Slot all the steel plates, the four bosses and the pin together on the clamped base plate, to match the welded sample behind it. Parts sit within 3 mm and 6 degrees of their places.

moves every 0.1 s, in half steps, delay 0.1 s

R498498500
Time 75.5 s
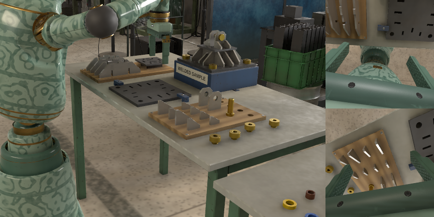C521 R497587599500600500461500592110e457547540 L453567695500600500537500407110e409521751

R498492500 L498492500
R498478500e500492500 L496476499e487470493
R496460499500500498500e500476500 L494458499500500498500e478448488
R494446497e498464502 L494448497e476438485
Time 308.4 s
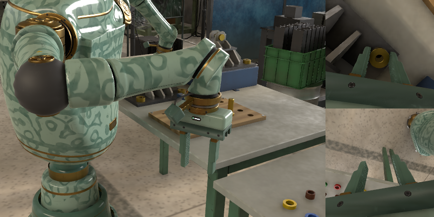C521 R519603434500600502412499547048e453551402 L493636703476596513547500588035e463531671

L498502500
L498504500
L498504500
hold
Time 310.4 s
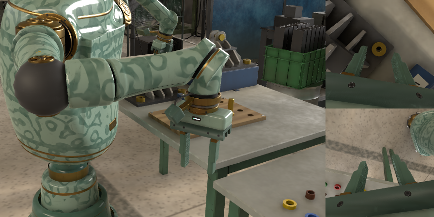C521 R519603434500600502412499547048e453551402 L495617701478596514553500585048e454520667

L543450437496542497497
L551466424496552497500
L558480413495558495500e498502502
L563492408493564495500e502516509
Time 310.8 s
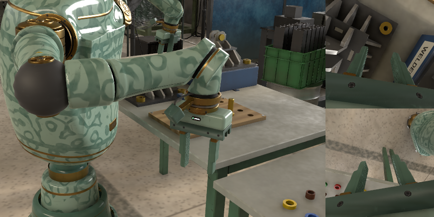C521 R519603434500600502412499547048e453551402 L504607687485597518578500563045e452516665

L563500406493570497497e514526513
L561504408493572497500e522532514
L560506410493570497500e529536516
L558506413492570498500e535540517
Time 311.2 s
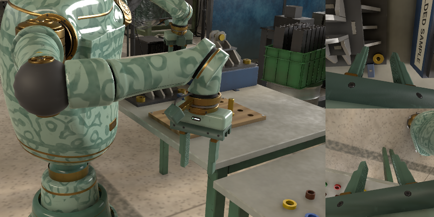C521 R519603434500600502412499547048e453551402 L518607667496598518598500518042e457522668

L553506415492570500497e542546516
L553506415492572500500
L553506415492570500500
L554506413491570502500
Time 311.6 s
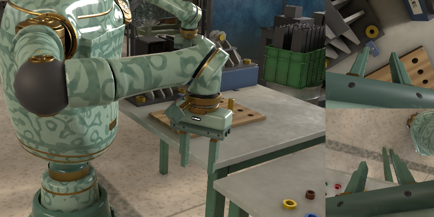C521 R519603434500600502412499547048e453551402 L529609649503599512594501466039e467533671

L554506411493570503500
L556506411495570505500
L557506407495570505500
L560506402495570505500
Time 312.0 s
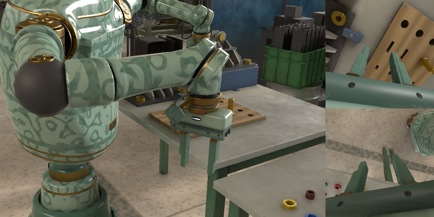C521 R519603434500600502412499547048e453551402 L541610631504600505565501424039e484552669

L563506398497568506500
L563506398497564506500e604582428
L560508402499556504500e595556423
L549510418500542502500e573540431
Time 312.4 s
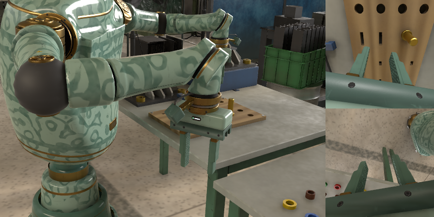C521 R519603434500600502412499547048e453551402 L555612609500600500522500402039e505570655

L534514439500528502500e550532444
L519522467500514500500
L509530487500506500500
L501522496
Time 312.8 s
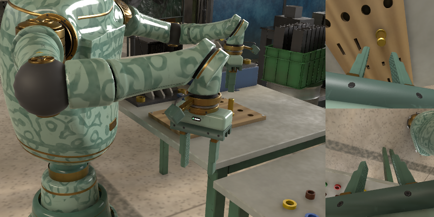C521 R519603434500600502412499547048e453551402 L561616598498600501504501400039e512576647

hold
hold
hold
L506518503500500498496
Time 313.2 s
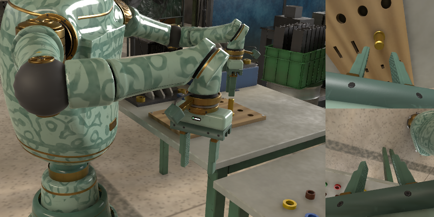C521 R519603434500600502412499547048e453551402 L561618598498600500503501400039e511577647

L511538506500500498490
L509548504
L504546501
L500530500
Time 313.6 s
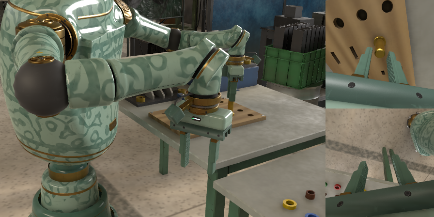C521 R519603434500600502412499547048e453551402 L563626599499600501503501400029e510581645

hold
hold
L498498500500500500471
hold
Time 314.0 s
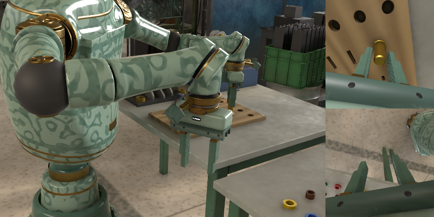C521 R519603434500600502412499547048e453551402 L563629599499600501503501400026e510582645

hold
hold
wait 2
L500472500
L500442500
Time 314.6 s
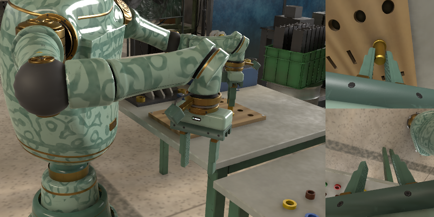C521 R519603434500600502412499547048e453551402 L563627599499600501503501400019e510581645

L498408502
L498388502e519442508
L498380502e522436504
L498384502
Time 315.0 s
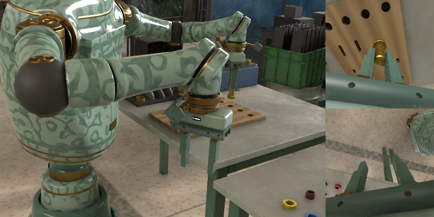C521 R519603434500600502412499547048e453551402 L563606599499600501503501400019e514569647

L498406500
L498432500e507444503
L500464502
L500486502
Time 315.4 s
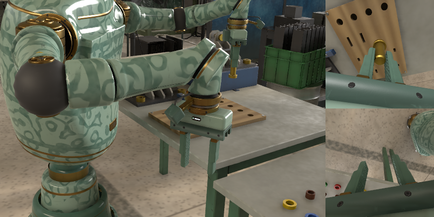C521 R519603434500600502412499547048e453551402 L563591599499600501504501400019e516558648

hold
hold
hold
B498504506
B496510516
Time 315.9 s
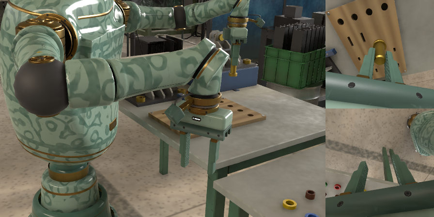C521 R519604435500600502411499546048e454551403 L563591600499600501504501400019e515558648

B492517528
B489523540
B486529550
B483534559
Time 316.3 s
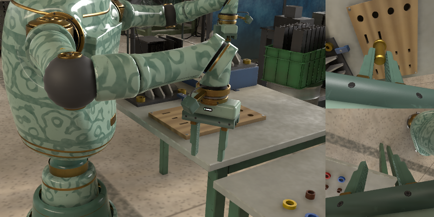C521 R528603456500600502407499536048e466551416 L553591624499600500515501401019e501558667

B480539567
B478543573
B477545577
B476547581
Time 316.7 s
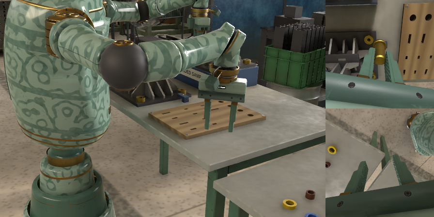C521 R538603498499600502401499516048e486551446 L527591668499600500535500406019e467558699

B476547581
B476546579
B477544576
B479541572
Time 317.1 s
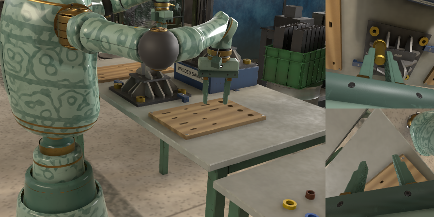C521 R538603546499600501400499493048e499551483 L489591709499600499556500417019e423558725

B481538565
B484533557
B487528548
B490522538
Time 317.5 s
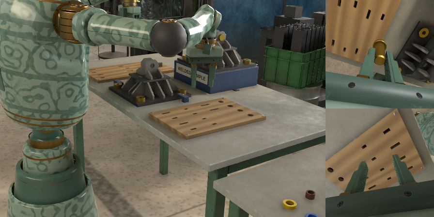C521 R531603580499600501403499476048e504551512 L454591732499600499569500428019e387558737

B493516526
B496509514
hold
hold
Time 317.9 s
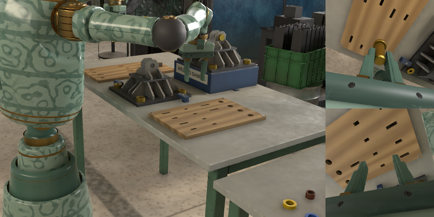C521 R528603590499600501404499471048e504551521 L443591738499600499573500432019e376558739

hold
hold
hold
R489492512504498501500 L501482496500502500500
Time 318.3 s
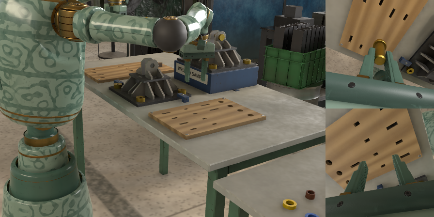C521 R528603590499600501404499471048e504551521 L444591738499600499573500432019e376558739

R481484527508498502500 L505468487502506498500
R469476545515496505500 L517468465507518493500e508478502
R461470556521494508500 L530480441511530488500
R453466564527490509500 L542488419512546482500
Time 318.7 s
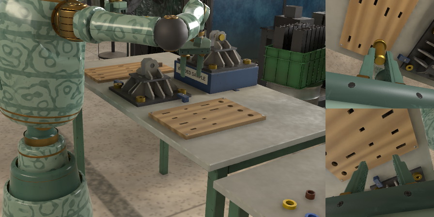C521 R523599598495599511405499468048e505551523 L448586731504600504564501423019e379555739

R449464572533490510500 L551490406513558476500
R447462573536488513500 L551492404514564472500e541542490
R444458577538488515500 L549492408510566469500e540556485
R444458577539488518500 L546492411506564469500
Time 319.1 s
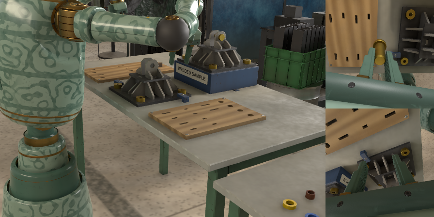C521 R512591614485593534408500460048e506552525 L459584711525597506524500403019e387563737

R444458577539486520500 L545492415502564468500
R445456575537488519500 L545490415498566467500
R447456573533488517500 L543490413494566466500e540584461
R453464564528490514500 L540490410492564468500e544588450
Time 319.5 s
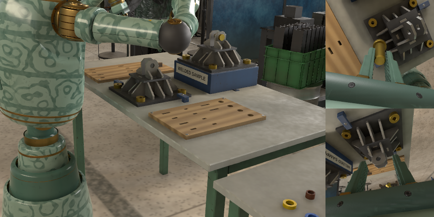C521 R500582629470579554412499452048e508555530 L468583693546588488476499403019e395578731

R459472553522494512500 L541490406488564469500e548584440
R468480539515496509500 L542488400485566471500e552574433
R476490528511496506500 L541488396481566474500e557566426
R484502521 L541488394480560478500e562550422
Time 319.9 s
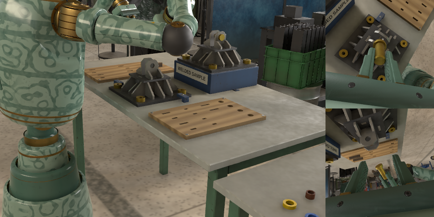C521 R493577638462570561414499448048e510557535 L477581673549575455434499425019e407593717

R489512516504500501500 L539488395481552482500e562538422
R489514514502500500500 L529490416486538487500
R489516514 L520494441491524492500
R492510511 L510496471495512495500
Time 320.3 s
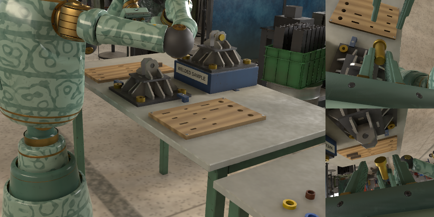C521 R491580642462568562415500448048e511559537 L484579655539564434415499448019e417598704

hold
L498498500
hold
R498500502
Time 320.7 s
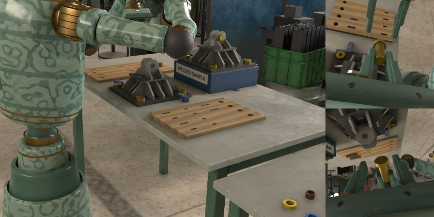C521 R491581642462568562415500448048e511560537 L485579654539563433414499449019e418599703

R489508512
R481516523500500500490
R481520525
R486518520
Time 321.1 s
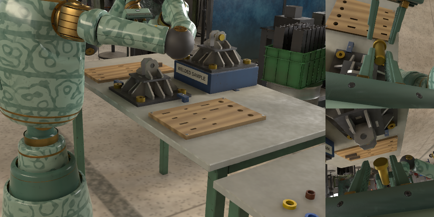C521 R488584646462568562415500448038e511561541 L485579654539563433414499449019e418599703

R492510511
hold
hold
R498500500500500500462
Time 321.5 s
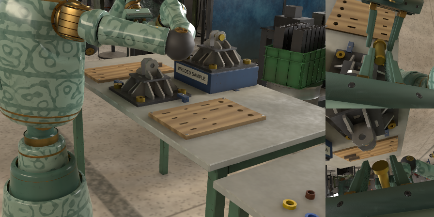C521 R487585648462568562415500448038e512562542 L485579654539563433414499449019e418598703

hold
hold
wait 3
L498498498500500500515
hold
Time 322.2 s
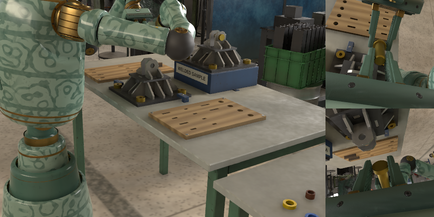C521 R487585648462568562415500448029e511562542 L485579654539563433414499449020e418598704

hold
hold
L494492509
L488480522
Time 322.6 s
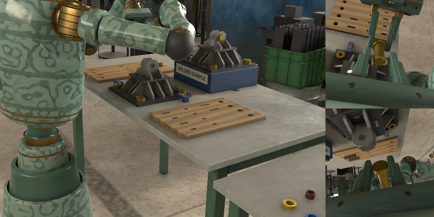C521 R487585648462568562415499448029e512562543 L484579654539563433414499449034e418598704

L482472527
L485472524
R506504499495500495500 L485480526502494500500e492484521
R518514501484500489500 L481494533506488503500e481490525
